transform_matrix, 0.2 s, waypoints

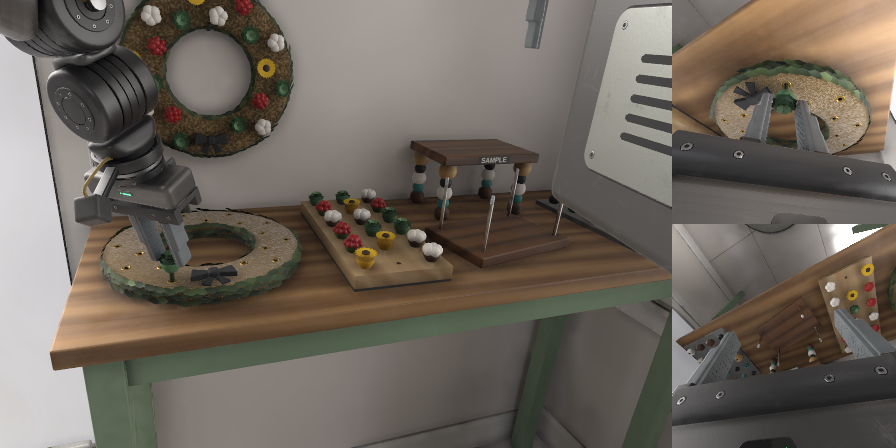R 457 -14 334, 0 0 -100, 0 100 0, 110. L 434 471 65, 30 -14 -94, 42 91 0, 27. Camera -120 323 328, 92 -10 -37, -8 -100 5
right matrix: -1.000 0.000 0.000 0.457 0.000 1.000 -0.001 -0.014 0.000 -0.001 -1.000 0.334; gripper: 0.110
left matrix: -0.854 0.422 0.305 0.434 0.396 0.907 -0.144 0.471 -0.337 -0.003 -0.941 0.065; gripper: 0.027

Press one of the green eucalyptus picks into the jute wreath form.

left matrix: -0.853 0.421 0.308 0.433 0.396 0.907 -0.144 0.471 -0.340 -0.002 -0.940 0.049; gripper: 0.018
